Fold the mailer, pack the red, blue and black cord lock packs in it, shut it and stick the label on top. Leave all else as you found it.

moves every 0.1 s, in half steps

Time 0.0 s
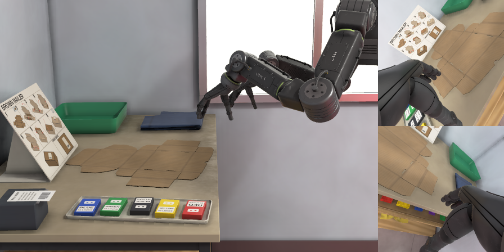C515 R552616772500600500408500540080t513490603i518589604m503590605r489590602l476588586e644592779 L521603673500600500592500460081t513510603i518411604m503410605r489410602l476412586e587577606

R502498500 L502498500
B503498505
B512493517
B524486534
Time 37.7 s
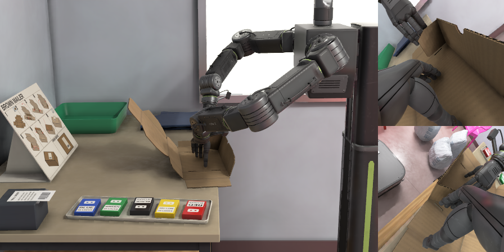C515 R520643764491597522506522403074t513497605i518583606m503586606r489590602l477588586e559561832 L512654720499600504506504400081t513512602i518411604m504410605r489410602l476412586e550591635

R515530422502500482500m499508499
R531540436502500486500m500504499
R529534460i500504499m501500500
R514514482i501503499m500498500
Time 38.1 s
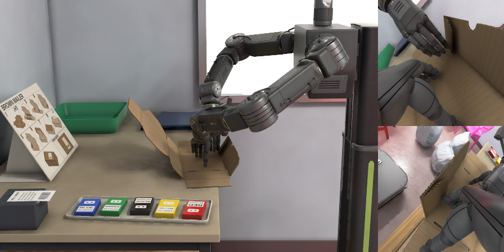C515 R524649754498597523508523403080t513490603i517588604m503591605r489590602l477588586e552565823 L512654720499600504506504400081t513511602i518411604m504410605r489410602l476412586e550591635

R482480514i501503499m500498500
R453450539
R443426561500504500500
R445422573500506500500i500499500
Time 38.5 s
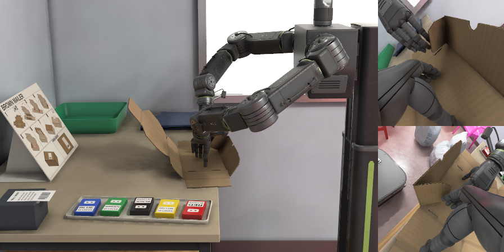C515 R517640761498597522507522403080t513489603i518591604m503590605r489590602l477588586e553562826 L512654720499600504506504400081t513511602i518411604m504410605r489410602l476412586e550591635

R445442581500512500500e530472534
R437470583500516500500e518486520
R429500585500520498500
R423520585500522500500
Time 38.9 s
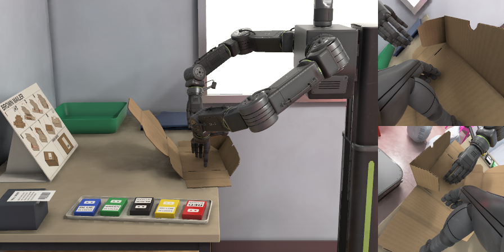C515 R506635776501598522497522402080t513489603i518589604m503590605r489590602l477588586e557559830 L512654720499600503506504400081t513511602i518411604m504410605r489410602l476412586e550591635

R419534581502524500500
R415544573502526502500
R413556557500530502500
R413562539498532502500
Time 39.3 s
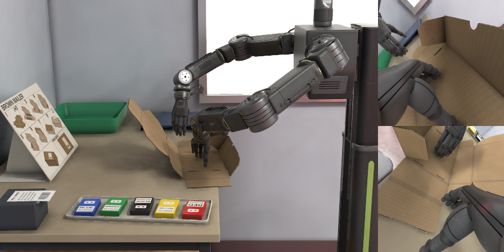C515 R492643788505598521482521404080t513489603i518589604m503590605r489590602l477588586e555565827 L512654720499600504506504400081t513511602i518411604m504410605r489410602l476412586e550591635

R440548519498524502500e471534456 Lm501523501
R468526508
hold
hold
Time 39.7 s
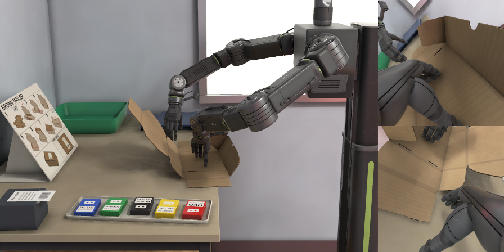C515 R486648790506598519474520406080t513489603i518589604m503590605r489590602l477588586e552570822 L512654720499600503506503400081t513512602i518411604m503410605r489410602l476412586e550591635

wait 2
Lm501523502
R498500496
hold
R496502496
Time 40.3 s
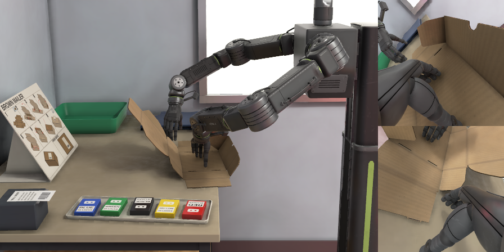C515 R486648790505598520474520406080t513489603i518589604m503590605r489590602l477588586e551570822 L512654720499600504506504400081t513512602i518411604m503410605r489410602l476412586e550591635

R498502496
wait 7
Lm501522502
hold
hold
Lt498495500
hold
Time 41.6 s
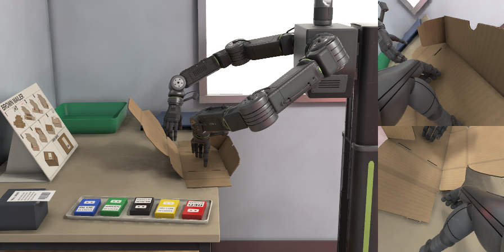C515 R486648789505598520474520406080t513489603i518589604m503590605r489590602l477588586e551570821 L512654720499600503506504400081t513512602i518411604m503410605r489410602l476412586e550591635

hold
Lt498494501
hold
Lt498493502
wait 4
Lt498494501
hold
hold
hold
R500512500500508500500 L504520492500500498500t498495501
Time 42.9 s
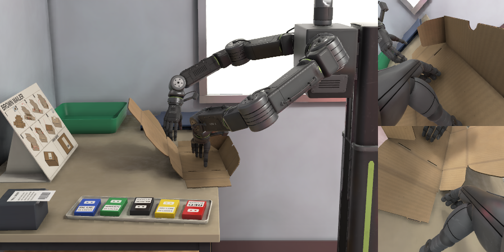C515 R486648789505598520474520406080t513489603i518589604m503590605r489590602l477588586e551570821 L512654720499600503506503400081t513511602i518411604m503410605r489410602l476412586e550591635

R502526502500514500500 L504512490504500498500
R504532502500514500500 L504504490510500498500
R506528500 L502500490512502500500
R518518500 L504500492510504500500m501509500
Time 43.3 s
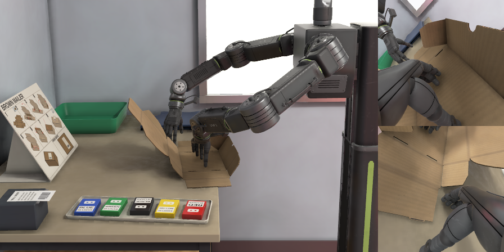C515 R486652790507598519468520407080t513489603i518589604m503589605r489590602l477588586e552572822 L512654719499600508506508400076t512509603i518411604m504430607r489410602l476412586e551591634

R530510500502502500500 L506502496m500489499
R540508505502504498500 L508504498504506500500t499498500m499481498
R544508509502508498500 L508506500502506500500m499482498
R546508511502510496500m503499502 L508506500502508500500t500499500
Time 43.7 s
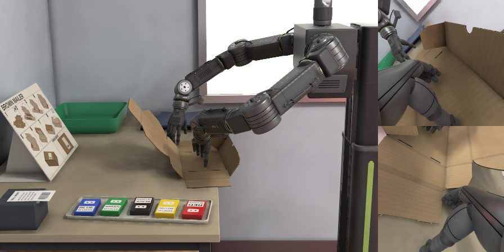C515 R491652790506598518465519408080t513489603i517590603m501592604r489590602l477588586e555570826 L513653719499600510503510401081t511507603i518411604m504415606r489410602l476412586e552592633

R548508511502512496500i501499501m504497502 L508504500502508500500t501498500
R548508509502510496500i501498501 L508504500t501498501
R546508509504510496500m504494502e520484522 L508504500502506500500t501498501m500499500
R534508506i501497501m504493502e510488512 Lt502498501
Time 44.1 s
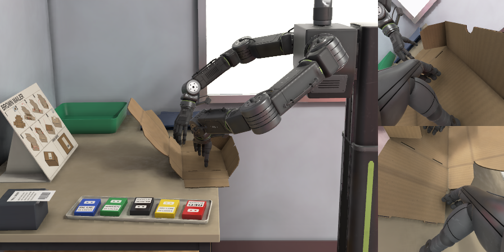C515 R498652791507598517458519411080t513489603i517590604m503594604r489590602l477588586e560568832 L514653719500600510499510400081t511508603i518411604m504411605r489410602l476412586e552592633

R520506504m503492503e500492502 L504506500
R504498504i501497501m503491502 L502512500498500500500t503498500
R486488504502498494500m502491502 L502520500492500500500t503498500
R458480495500494486500 L504526502488500500500
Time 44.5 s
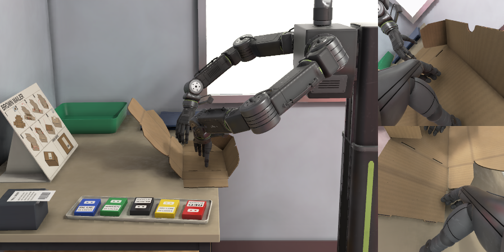C515 R499652792509598518457520412080t513489603i518588604m505589606r489590602l477588586e561567833 L514654719500600507498507400081t512508603i518411604m504410605r489410602l476412586e551592634

R434476481496490478500i500501500m500495501 L504532502488500500500
R442482479496490480500m498502499 L502530498492500500500t503498501
R466490484i499501500m498505499 Lm499500501
hold
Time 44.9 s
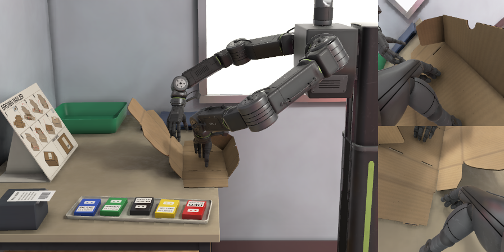C515 R491648789518597516464522409080t513489603i518589604m504587606r489590602l477588586e552570823 L514654719499600502498502400081t513509602i518411604m505410604r489410602l476412586e550591636

Lm498501502
hold
L504526496t503497501m498501503
hold
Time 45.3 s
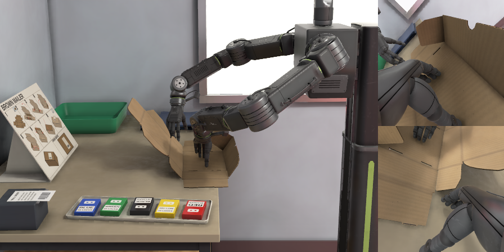C515 R490648790518597517464522409080t513489603i517589604m504589606r489590602l477588586e552570823 L514654719499600502498502400081t513509603i518411604m504410604r489410602l476412586e550591636

hold
hold
Lt503498500m497501503
hold
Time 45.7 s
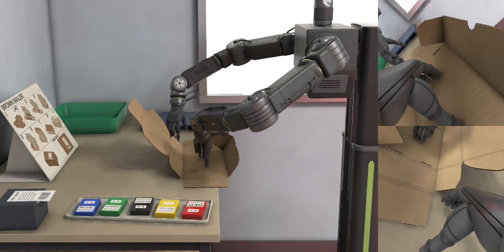C515 R490648789518597517464522409080t513489603i517589604m504589606r489590602l477588586e552570823 L514654719499600503498503400081t512509603i518411604m504410605r489410602l476412586e550591635

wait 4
Lt504498501
hold
hold
hold
Lm497501501
hold
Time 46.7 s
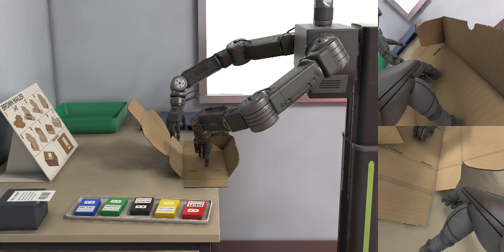C515 R490648789518597517464522409080t513489603i517589604m504589606r489590602l477588586e552570823 L514654719499600503498503400081t512509603i518411604m504410605r489410602l476412586e550591635

hold
hold
Lt505498500
Lm497501502
hold
Lt505497501
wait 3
Lm496501502
hold
hold
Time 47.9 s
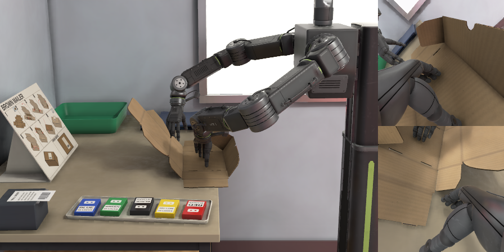C515 R490648789518597517464522409080t513489603i517589604m504589606r489590602l477588586e552570823 L514654719499600503497503400081t512509603i518411604m503410605r489410602l476412586e550591635

R470500490500494500500
R446502475500490498500
R445504449498494494500
R465506432496496490500
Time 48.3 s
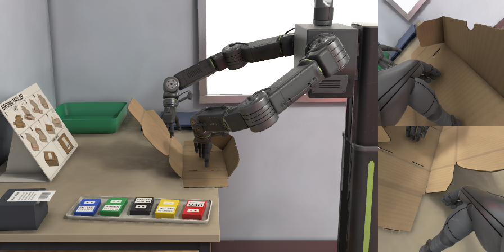C515 R483649784520597517468522408080t513489603i517589604m504589606r489590602l477588586e547573814 L514654719499600503497503400081t512509603i518411604m503410605r489410602l476412586e550591635

R501502440496490488500
R529498460496476490500e492496486 Lt504498500
R550494481498466494500e502484518 Lm497502502
R560490489498460498500 Lt504497501
